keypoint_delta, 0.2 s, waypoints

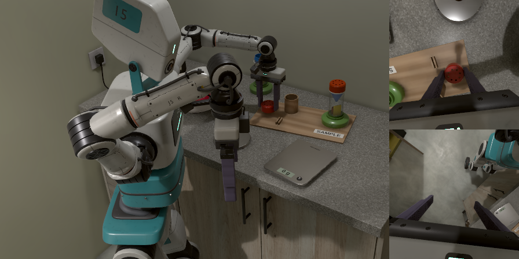R 17 693 867, 0 100 0, 9 0 100, 128. L 200 1023 1712, 0 100 0, -83 0 56, 58. Base. Camera 1076, -5 54 84, 100 10 0

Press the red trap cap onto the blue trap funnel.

R500500500 L501459516506500496493500503 B500500500
